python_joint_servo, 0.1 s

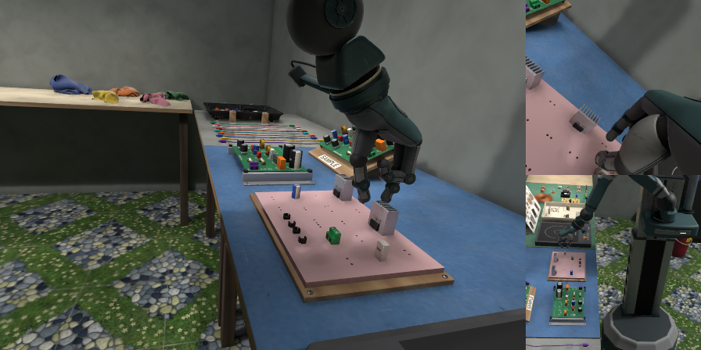R joints 90 46 112 -16 2, 74 -556 897, 2 -2 -100, -3 -100 2, 8, tips 15 31 124, 15 64 126, 7 44 74. Torso joints 725. Base. Camera -257 -301 1044, 91 -25 -33, -24 -97 8
arm.servo_j([1.572, 0.803, 1.953, -0.280, 0.033])
arm.gripper.move(0.008)
arm.move_thumb(0.015, 0.031, 0.124)
arm.move_index(0.015, 0.064, 0.126)
arm.move_middle(0.007, 0.044, 0.074)
torso.move(0.725)
base.move(0.000, 0.000, 0.000)

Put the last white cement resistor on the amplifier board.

arm.servo_j([1.569, 0.803, 1.953, -0.280, 0.034])
arm.move_thumb(0.015, 0.030, 0.124)
base.move(-0.024, 0.000, 0.000)
